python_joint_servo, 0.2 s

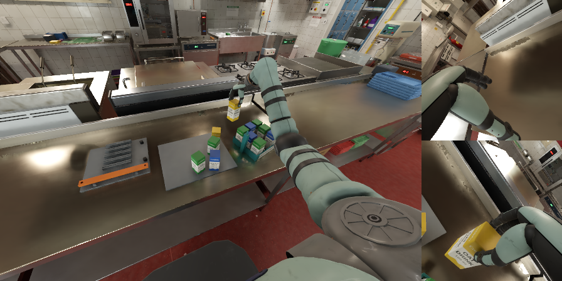R joints 56 38 8 69 76 -111 21, 624 -373 223, 0 0 -100, 97 26 0, 39, tips 13 18 106, 21 69 107, 2 69 109. L joints 130 113 -112 111 -133 96 -147, 420 507 334, 0 0 -100, -77 -64 0, 81, tips 13 10 103, 18 -89 104, 3 -90 105. Torso joints 296. Base. Head -22 41. Camera 110 -22 568, 65 -29 -71, -37 -93 3
right.servo_j([0.970, 0.671, 0.144, 1.212, 1.333, -1.942, 0.366])
right.gripper.move(0.039)
right.move_thumb(0.013, 0.018, 0.106)
right.move_index(0.021, 0.069, 0.107)
right.move_middle(0.002, 0.069, 0.109)
left.servo_j([2.274, 1.965, -1.959, 1.942, -2.323, 1.674, -2.574])
left.gripper.move(0.081)
left.move_thumb(0.013, 0.010, 0.103)
left.move_index(0.018, -0.089, 0.104)
left.move_middle(0.003, -0.090, 0.105)
torso.move(0.296)
base.move(0.000, 0.000, 0.000)
head.move(-0.383, 0.716)

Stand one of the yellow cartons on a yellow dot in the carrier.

right.servo_j([0.972, 0.668, 0.140, 1.220, 1.332, -1.949, 0.377])
right.gripper.move(0.024)
right.move_thumb(0.014, 0.031, 0.103)
right.move_index(0.020, 0.063, 0.107)
right.move_middle(0.002, 0.063, 0.108)
left.servo_j([2.271, 1.970, -1.962, 1.935, -2.318, 1.662, -2.579])
base.move(-0.009, -0.053, 0.000)
head.move(-0.381, 0.716)
